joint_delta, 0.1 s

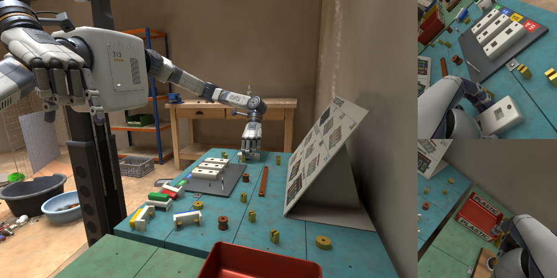R joints -7 59 43 131 70 -100 18, 385 -430 1090, 0 0 -100, 100 0 0, 72, tips 15 -12 123, 15 105 124, 6 43 75, -10 40 66, -21 39 60. L joints 47 49 -61 83 100 -66 -72, 520 232 821, 0 0 -100, 0 100 0, 34, tips 15 -22 124, 24 -71 125, 7 -71 125, -10 -40 66, -22 -39 60. Torso joints 725. Base. Camera 734 -684 1138, -38 89 -25, 92 38 -5

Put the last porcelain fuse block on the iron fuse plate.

R500500500500500500500501t500500500i501500500m500501500r500500500l500500499 L500500500500500500500483t501485496i499509498m499509497r500500497l501499498 B500500500
